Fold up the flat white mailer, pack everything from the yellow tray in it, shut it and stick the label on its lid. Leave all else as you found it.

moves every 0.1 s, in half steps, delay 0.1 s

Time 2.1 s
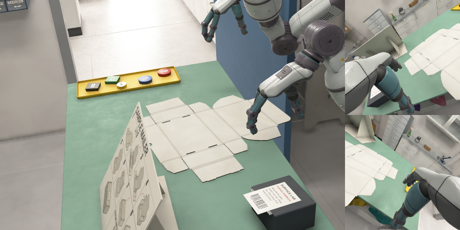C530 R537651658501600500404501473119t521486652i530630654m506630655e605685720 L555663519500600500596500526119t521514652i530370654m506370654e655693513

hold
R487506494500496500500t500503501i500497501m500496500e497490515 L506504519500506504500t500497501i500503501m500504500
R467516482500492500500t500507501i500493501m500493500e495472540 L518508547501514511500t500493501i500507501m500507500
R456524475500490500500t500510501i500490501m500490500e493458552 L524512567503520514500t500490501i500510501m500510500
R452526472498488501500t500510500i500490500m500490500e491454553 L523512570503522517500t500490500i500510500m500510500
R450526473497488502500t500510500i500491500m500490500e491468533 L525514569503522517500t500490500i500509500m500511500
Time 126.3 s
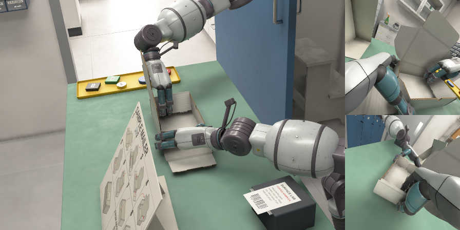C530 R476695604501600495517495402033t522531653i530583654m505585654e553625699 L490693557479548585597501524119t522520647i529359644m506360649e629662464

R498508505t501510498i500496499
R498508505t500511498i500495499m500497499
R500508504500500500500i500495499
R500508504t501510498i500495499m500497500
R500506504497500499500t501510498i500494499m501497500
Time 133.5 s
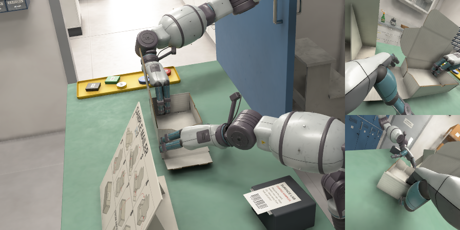C530 R475696606505597474516474405005t522547651i528573654m506573654e557629701 L500688544490567574599501512119t521535640i530349639m506349640e629645446

R497502499508500502500 L506474506488536502500
R497504499507500501500 L496476505491538500500
R499500498510500501500 L494472506492538502500
R501496497508500502500 L495470507492538502500
R502496499508500502500 L496470509492536502500
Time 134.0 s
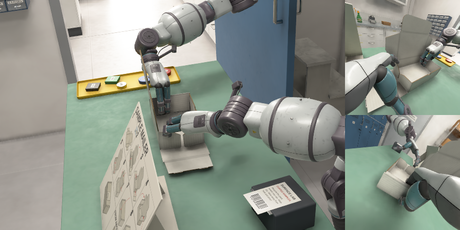C530 R475696607503598483517483403005t522547651i528572654m506573653e556627701 L503681546511574566598503479119t521535639i530349639m506349640e618633443

R502502499507500501500 L493472508492536502500
Re495490503 L492472509492536502500e453480518
L493474508490536503500e452478520
L496474509491536505500e452480525
L496472509493536504500e451480528
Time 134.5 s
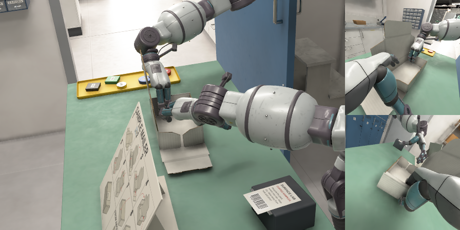C530 R475696606503599487517486402005t522547651i528572654m506573653e555626701 L502674548529580552585503448119t521535639i530349639m506349640e605628449

R503500501 L496474509492536502500
L496474509492536502500
L496474509490536503500
L498480508492526502500
L498490504496512500500
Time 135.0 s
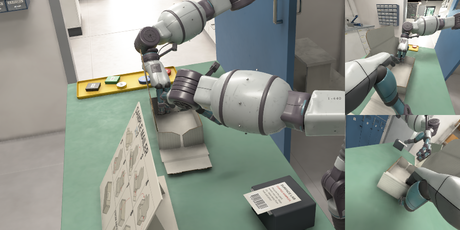C530 R475696607503599487517486402005t522547651i528572654m506572653e555626701 L502667549541585535564501423119t521535639i530349639m506349640e593623456

hold
hold
hold
hold
hold
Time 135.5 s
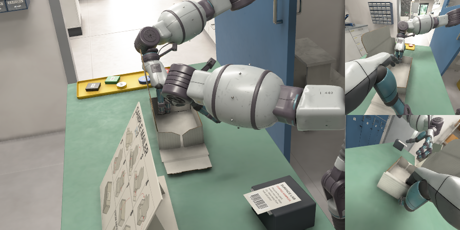C530 R475696607503599487517486402005t522547651i528572654m506572653e555626701 L502667549542585533561500421119t521535639i530349639m506349640e593622457

L499502503
Rt503526489i501478490
hold
hold
Lt500499500i500501501
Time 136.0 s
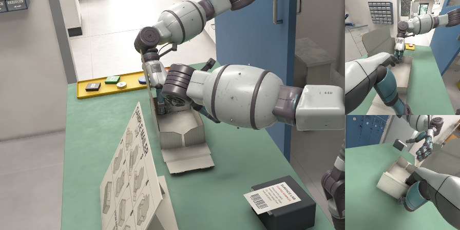C530 R475696607503599487517486402005t522547651i530572654m506572653e555626701 L502667550542585533561500421119t521535639i530349639m506349640e592623457

Lt500495504i500506506m500503503
Lt503489508i500512510m500510508
Lt501483510i500518512m500511510
Lt500484509i501513508m500514510
Lt501489505i500510504m500513507
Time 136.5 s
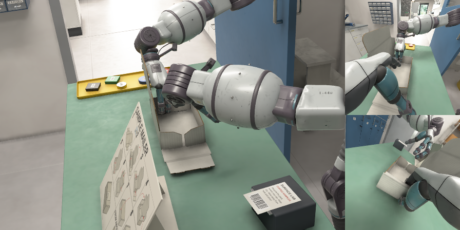C530 R475696607502599487517486402005t522547651i530572654m506572653e555626701 L502667550542585533561500421119t522519650i530366652m506361651e592623457

Lt500495502m500509504
Lt499498500
hold
L498498505498504501500t499493502i501500500m500504500
L497496515494512506500t499489502i500503500m500507500
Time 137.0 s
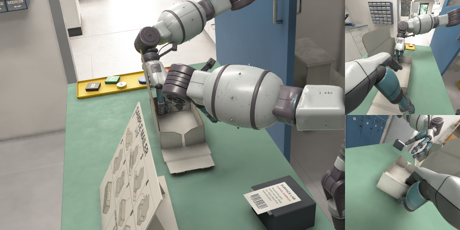C530 R475696607502599487517486402005t522547651i530572654m506572653e555626701 L502667550542585532561500420118t522512652i530376655m506371655e592622457

L495494524490518510500t499487501i500506499m500509500
L493494525488518511500t500488500i500504498m500510500
L495494524489518509500t500491500i500503498m500510500
L495494524489518509500t500491500i500504499m500511500
L494494522490518510500t500490500i500507500m500511500
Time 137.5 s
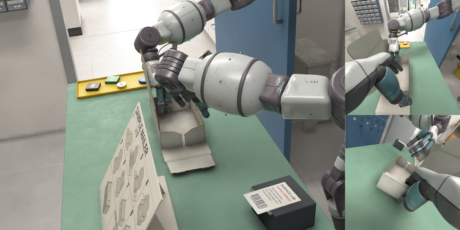C530 R475696607503599487517486402005t522547651i530572654m506572653e555626701 L500666556538591516547496412087t521494654i529385655m506387655e585618463

L495494524490518510500t500490500i500510500m500511500e472476520
L495494524488518511500t500491500i500510500m500510500
L493492525488518511500t500491500i500510500m500510500
L496496525489518509500t500492500i500510500m500511500
L496496525489518509500t500492500i500511500m500511500
